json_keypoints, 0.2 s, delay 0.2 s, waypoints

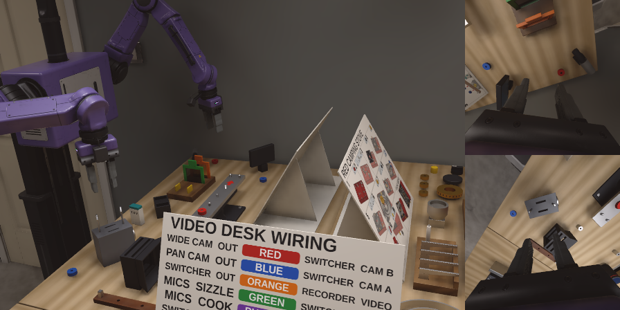R 431 -340 251, 0 0 -100, 63 78 0, 39. L 442 318 183, 5 8 -100, -85 53 0, 50. Base. Camera 1196 -1230 755, -38 85 -37, 92 38 -8
{"right": {"points": [430.7, -340.1, 370.8, 412.6, -363.1, 250.8, 449.2, -317.4, 250.8]}, "left": {"points": [435.3, 308.1, 302.1, 412.0, 336.7, 182.6, 471.6, 299.6, 182.7]}, "base": [0.0, 0.0, 0.000]}

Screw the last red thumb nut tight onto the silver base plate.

{"right": {"points": [431.5, -340.2, 370.5, 413.5, -363.4, 250.5, 449.6, -317.1, 250.5]}, "left": {"points": [401.9, 354.8, 217.9, 368.7, 376.2, 99.3, 438.5, 369.4, 99.3]}, "base": [0.0, 0.0, 0.001]}
